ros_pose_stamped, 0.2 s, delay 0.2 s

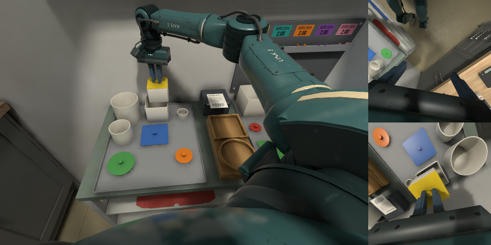R 597 -341 1042, 0 -1 -100, 80 60 0, 14. L 331 278 1273, 0 0 -100, 0 100 0, 110. Base. Head -40 45. Camera 91 -53 1377, 54 -46 -71, -65 -76 0
right_pose: {position: {x: 0.5969, y: -0.3413, z: 1.0417}, orientation: {x: 0.449, y: 0.893, z: -0.003, w: 0.002}}
right_gripper: {position: 0.0142}
left_pose: {position: {x: 0.3313, y: 0.2783, z: 1.2727}, orientation: {x: 0.000, y: 1.000, z: 0.000, w: 0.001}}
left_gripper: {position: 0.1100}
base: {forward: 0.0000, left: 0.0000, turn_left: 0.000}
head: {pan: -0.702, tilt: 0.787}

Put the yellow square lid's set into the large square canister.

right_pose: {position: {x: 0.6032, y: -0.3271, z: 1.0266}, orientation: {x: 0.445, y: 0.895, z: -0.004, w: 0.006}}
right_gripper: {position: 0.0001}
left_pose: {position: {x: 0.3313, y: 0.2786, z: 1.2726}, orientation: {x: 0.000, y: 1.000, z: 0.000, w: 0.001}}
base: {forward: -0.0001, left: -0.0001, turn_left: 0.000}
